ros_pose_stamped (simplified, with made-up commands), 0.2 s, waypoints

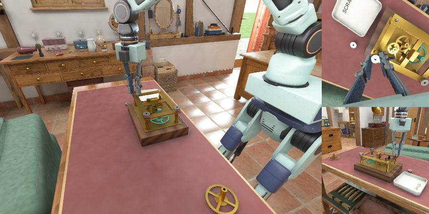R 558 -235 134, 0 0 -100, -68 73 0, 22. Base. Camera 673 398 428, -29 -81 -52, -94 35 -1
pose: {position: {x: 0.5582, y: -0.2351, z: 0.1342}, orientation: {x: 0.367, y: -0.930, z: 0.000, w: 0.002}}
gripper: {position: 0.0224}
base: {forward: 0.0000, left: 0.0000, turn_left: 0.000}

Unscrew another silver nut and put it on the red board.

pose: {position: {x: 0.5582, y: -0.2351, z: 0.1342}, orientation: {x: 0.591, y: -0.806, z: 0.000, w: 0.002}}
gripper: {position: 0.0146}
base: {forward: 0.0001, left: 0.0000, turn_left: 0.000}
